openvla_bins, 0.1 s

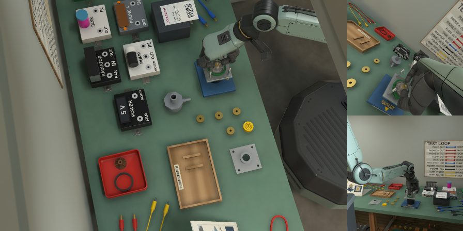R 135 -162 1663, -1 33 94, -98 17 -7, 12, tips 22 35 129, 23 78 131, 7 54 94, -13 49 79. Base. Camera 1591, 1 -35 -94

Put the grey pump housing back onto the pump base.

128 127 125 128 128 128 27 128 128 128 128 128 128 128 128 128 128 128 128 128 128 128
